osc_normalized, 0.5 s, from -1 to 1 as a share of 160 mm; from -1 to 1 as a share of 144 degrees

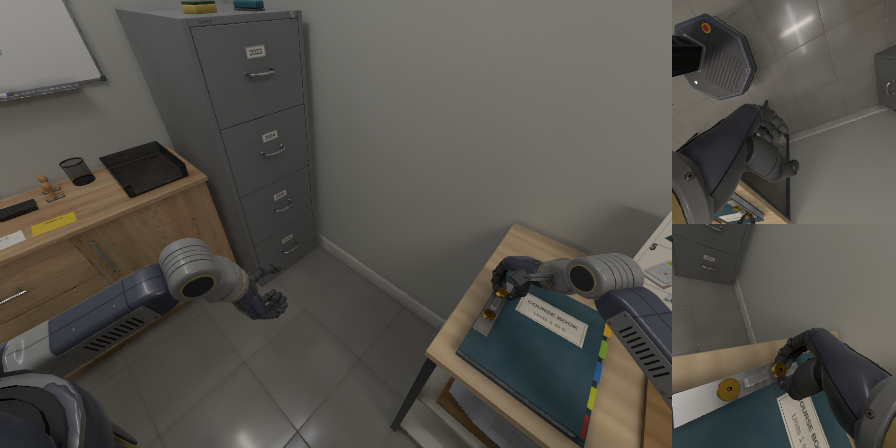R 562 -309 45, 0 0 -100, 98 21 0, 12, tips 7 34 122, 25 61 125, 6 61 124, -10 43 56, -22 42 50. L 446 217 101, 83 -34 -43, 43 -9 90, 47, tips 15 -16 124, 21 -78 125, 4 -78 125, -13 -78 122, -28 -80 109. Base. Camera 116 15 596, 73 14 -66, 19 -98 0

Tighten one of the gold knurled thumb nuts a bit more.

[0.000, 0.000, 0.000, 0.000, 0.000, 0.000, 0.69, -0.098, -0.200, 0.089, 0.021, 0.106, 0.036, 0.000, 0.115, 0.047, 0.000, 0.000, 0.000, 0.000, 0.000, 0.000, 0.000, 0.000, 0.000, 0.000, 0.000, 0.000, 0.02, 0.000, 0.000, 0.000, 0.000, 0.000, 0.000, 0.000, 0.000, 0.000, 0.000, 0.000, 0.000, 0.000, 0.000, 0.000, 0.000, 0.000, 0.000]
